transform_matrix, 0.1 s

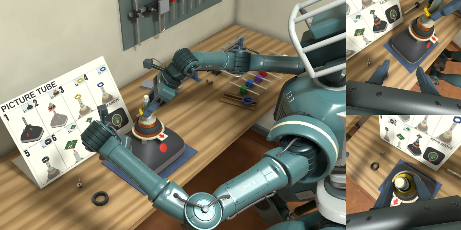R 535 168 986, 50 29 -81, 52 -85 1, 47. L 524 360 972, 21 -57 -79, -94 -33 -1, 62. Base. Camera -1 1006 1759, 36 -69 -63, -89 -46 -1
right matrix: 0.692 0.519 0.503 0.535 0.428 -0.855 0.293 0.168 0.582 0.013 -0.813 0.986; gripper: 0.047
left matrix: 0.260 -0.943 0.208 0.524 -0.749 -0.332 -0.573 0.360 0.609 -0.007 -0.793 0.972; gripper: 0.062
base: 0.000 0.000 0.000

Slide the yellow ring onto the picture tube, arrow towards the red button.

right matrix: 0.692 0.519 0.502 0.535 0.428 -0.855 0.294 0.168 0.581 0.012 -0.813 0.970; gripper: 0.037
left matrix: 0.259 -0.943 0.207 0.524 -0.749 -0.332 -0.573 0.360 0.609 -0.007 -0.793 0.971
